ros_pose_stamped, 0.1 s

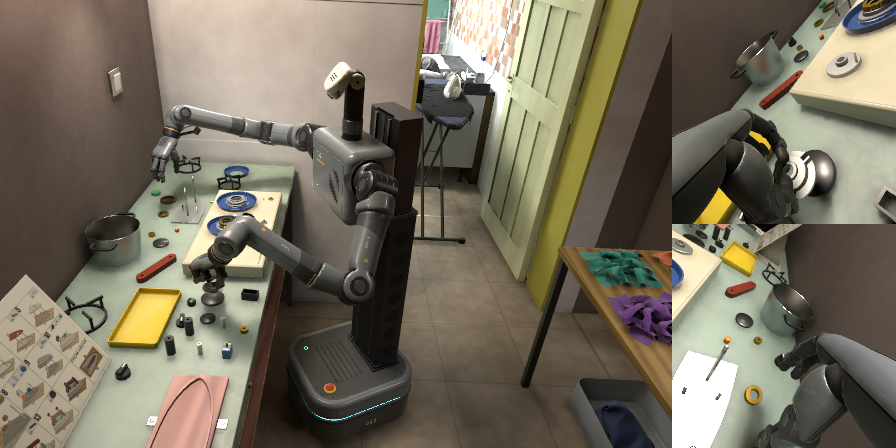R 560 -483 970, 2 2 -100, 75 66 2, 75, tips 17 1 124, 28 92 125, 6 93 125, -13 40 66. L 561 149 892, -1 -1 -100, -60 80 0, 6, tips 17 -30 108, 25 -60 110, 6 -45 63, -14 -43 56. Base. Camera 770 1312 1762, -40 -77 -50, -90 44 4
right_pose: {position: {x: 0.5597, y: -0.4832, z: 0.9699}, orientation: {x: 0.414, y: 0.910, z: 0.011, w: 0.004}}
right_gripper: {position: 0.0747}
right_thumb: {thumb_x: 0.0170, thumb_y: 0.0010, thumb_z: 0.1237}
right_index: {index_x: 0.0277, index_y: 0.0919, index_z: 0.1251}
right_middle: {middle_x: 0.0056, middle_y: 0.0925, middle_z: 0.1248}
right_ring: {ring_x: -0.0131, ring_y: 0.0401, ring_z: 0.0664}
left_pose: {position: {x: 0.5612, y: 0.1489, z: 0.8918}, orientation: {x: 0.313, y: -0.950, z: 0.004, w: 0.005}}
left_gripper: {position: 0.0064}
left_thumb: {thumb_x: 0.0172, thumb_y: -0.0296, thumb_z: 0.1084}
left_index: {index_x: 0.0251, index_y: -0.0598, index_z: 0.1095}
left_middle: {middle_x: 0.0056, middle_y: -0.0453, middle_z: 0.0631}
left_ring: {ring_x: -0.0136, ring_y: -0.0432, ring_z: 0.0559}
base: {forward: 0.0000, left: 0.0000, turn_left: 0.000}

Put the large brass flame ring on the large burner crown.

right_pose: {position: {x: 0.5643, y: -0.5329, z: 0.9507}, orientation: {x: 0.433, y: 0.901, z: 0.007, w: 0.007}}
right_gripper: {position: 0.0746}
right_thumb: {thumb_x: 0.0171, thumb_y: 0.0008, thumb_z: 0.1237}
right_index: {index_x: 0.0273, index_y: 0.0921, index_z: 0.1250}
right_middle: {middle_x: 0.0056, middle_y: 0.0927, middle_z: 0.1248}
right_ring: {ring_x: -0.0131, ring_y: 0.0401, ring_z: 0.0665}
left_pose: {position: {x: 0.5613, y: 0.1490, z: 0.8918}, orientation: {x: 0.313, y: -0.950, z: 0.003, w: 0.005}}
left_gripper: {position: 0.0000}
left_thumb: {thumb_x: 0.0195, thumb_y: -0.0405, thumb_z: 0.1040}
left_index: {index_x: 0.0241, index_y: -0.0500, index_z: 0.1042}
left_middle: {middle_x: 0.0056, middle_y: -0.0453, middle_z: 0.0635}
left_ring: {ring_x: -0.0135, ring_y: -0.0427, ring_z: 0.0563}
